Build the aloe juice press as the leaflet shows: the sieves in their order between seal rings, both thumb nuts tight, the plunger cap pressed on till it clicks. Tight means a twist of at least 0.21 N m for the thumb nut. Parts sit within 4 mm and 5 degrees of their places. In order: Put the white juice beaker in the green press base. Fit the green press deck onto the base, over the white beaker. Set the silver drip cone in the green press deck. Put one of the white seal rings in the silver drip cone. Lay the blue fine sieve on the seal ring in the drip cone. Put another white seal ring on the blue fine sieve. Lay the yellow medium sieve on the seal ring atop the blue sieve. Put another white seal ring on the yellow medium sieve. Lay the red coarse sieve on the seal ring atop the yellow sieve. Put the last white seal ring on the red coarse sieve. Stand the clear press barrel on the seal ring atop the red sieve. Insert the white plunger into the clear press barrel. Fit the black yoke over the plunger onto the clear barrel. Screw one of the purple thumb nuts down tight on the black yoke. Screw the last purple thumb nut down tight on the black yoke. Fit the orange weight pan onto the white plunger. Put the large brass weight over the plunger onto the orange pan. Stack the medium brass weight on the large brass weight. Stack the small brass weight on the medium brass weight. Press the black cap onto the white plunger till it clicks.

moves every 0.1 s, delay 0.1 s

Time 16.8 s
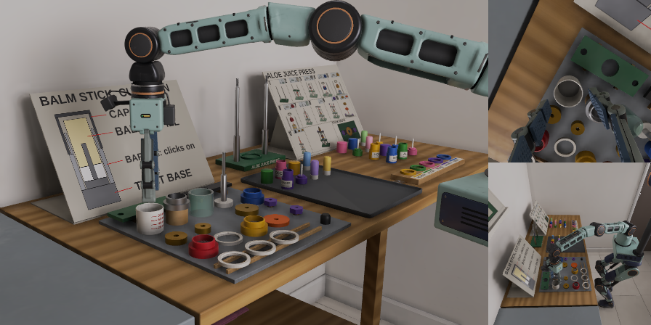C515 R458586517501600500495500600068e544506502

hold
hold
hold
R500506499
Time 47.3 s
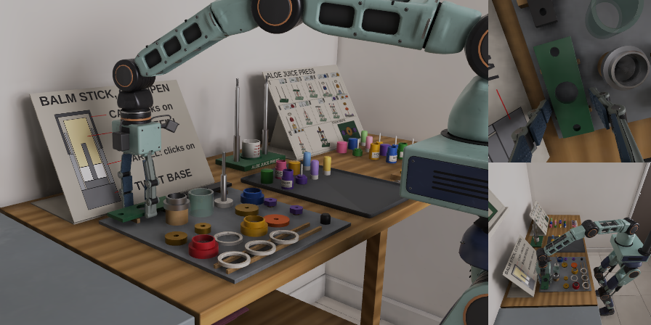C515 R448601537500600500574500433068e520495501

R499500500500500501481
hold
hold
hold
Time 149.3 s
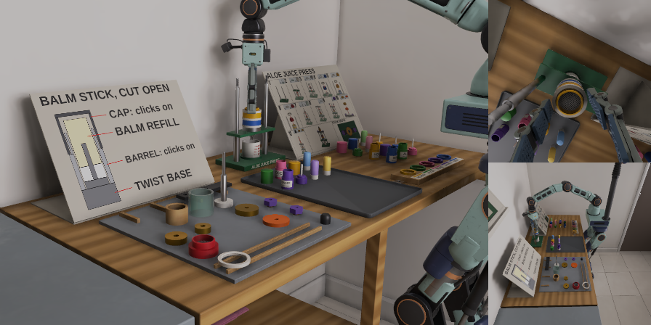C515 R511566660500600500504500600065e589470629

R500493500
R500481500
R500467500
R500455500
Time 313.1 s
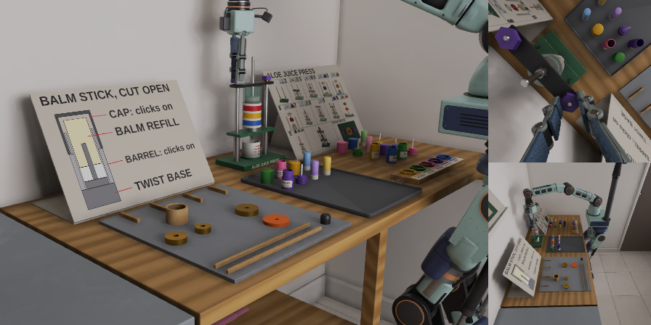C515 R500543648500600500526500403027e582472618

R500500500500510500500
hold
hold
R500500500500499500514
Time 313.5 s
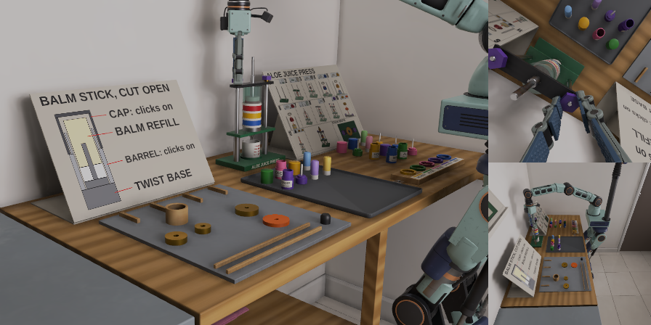C515 R500543648500600500508500400027e582472617

R500500500500499500512
hold
hold
R500500500500497500500
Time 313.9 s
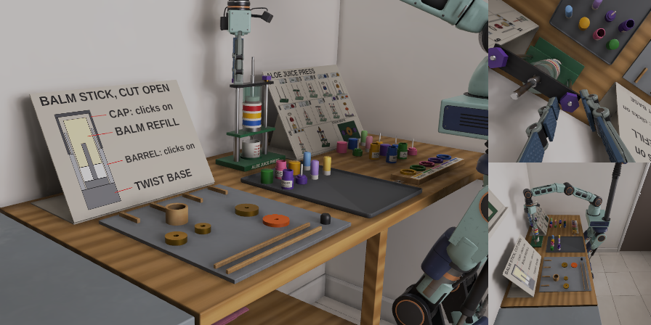C515 R500543648500600500509500400039e582472617

R500500500500478500500
R500500500500458500500
R500500500500448500500
R500500500500447500500
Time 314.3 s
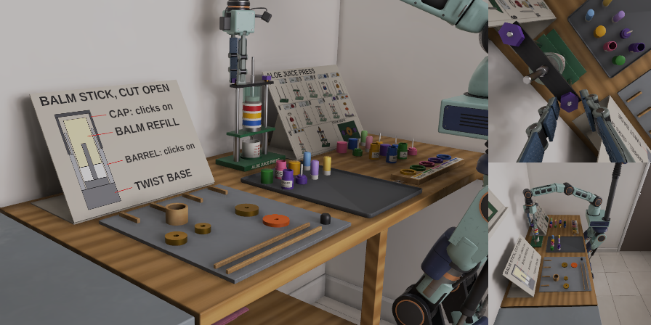C515 R500543648500600500550500413039e582472618

R500501500501447500500
R500501500501448501500
R500500500500447501500
R500499501500448500500
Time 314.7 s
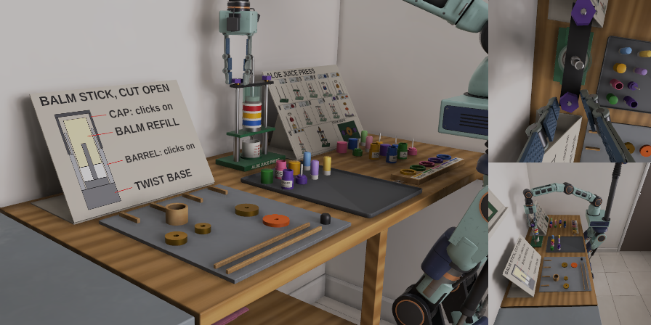C515 R500544648500600500597500476039e583471619

R500500500500448500500
R500500500500448500500
R500499500501447500500
R500500500500447500500
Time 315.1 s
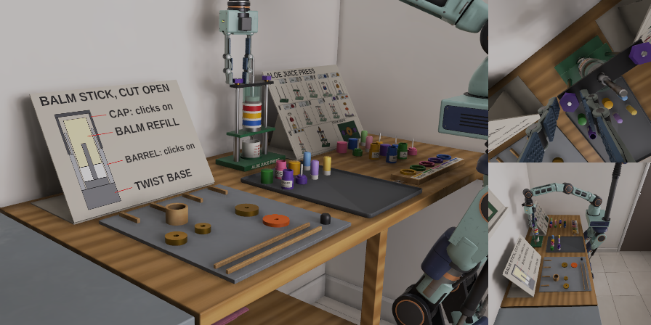C515 R500543648500600500585500553039e584472621

R500500499500447500500
R500501501500448500500
R500500500501447500500
R500500500500447500500
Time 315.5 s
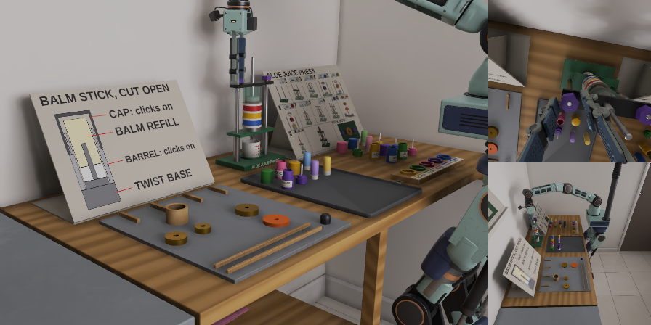C515 R500543648500600500520500598039e584472623

R501500499500448500500e503502508
R501501500500447500500
R500500500500447500500
R499500500501448501500
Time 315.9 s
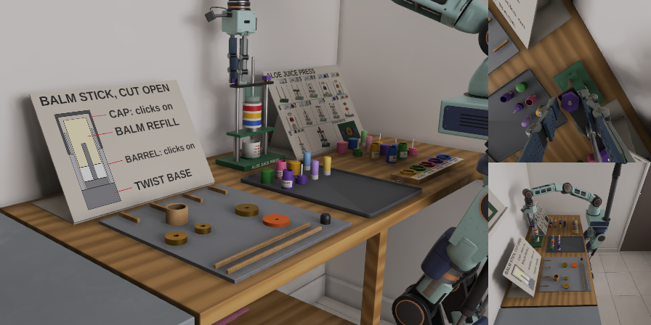C515 R500543648500600500443501582039e585473626

R500500500501447501500
R500499500500447500500
R500500500500447500500
R500501501500448500500
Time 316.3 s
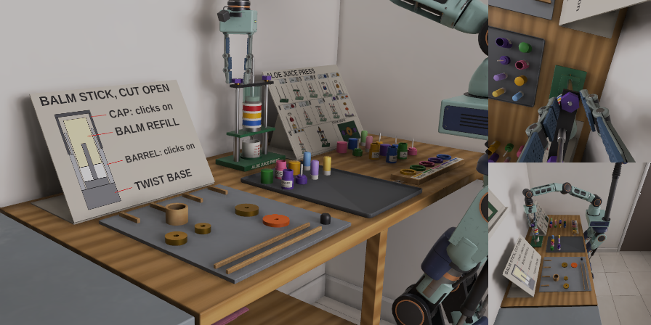C515 R500543648500600500401500515039e585474627

R500500500500448500500
R500500500500451500500
R500500500501470500500
R500500500500490501500
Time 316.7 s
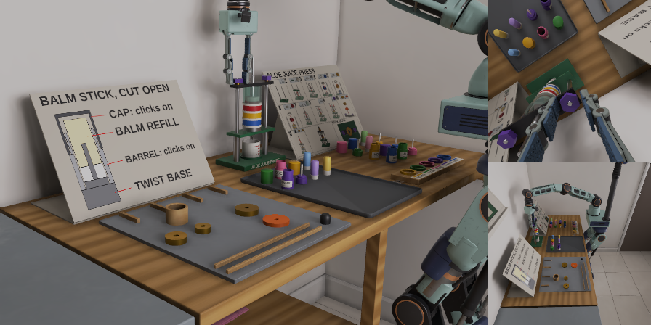C515 R500543648500600500416500445039e585475629

hold
R500500500500500500483
hold
hold
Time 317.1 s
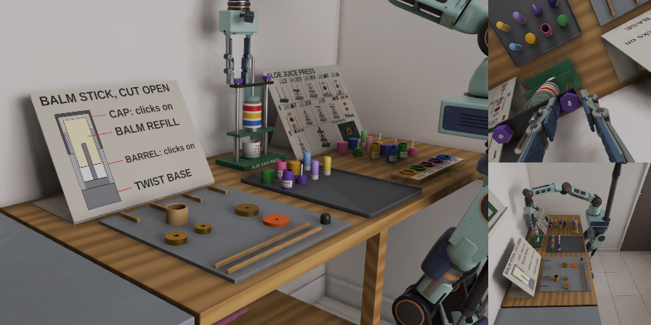C515 R500543648500600500419500442034e586474629

hold
R500500500500504500500
R500500500500522500500
R500500500500541500500
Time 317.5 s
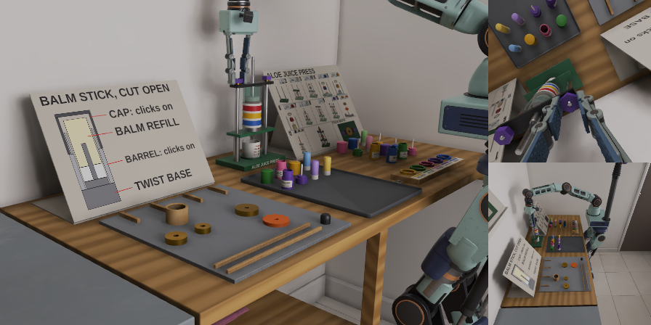C515 R500543648500600500415500448027e586475629

R500500500500550500500
R500500500500551500500
R500500500499551500500
R500500500499551500500
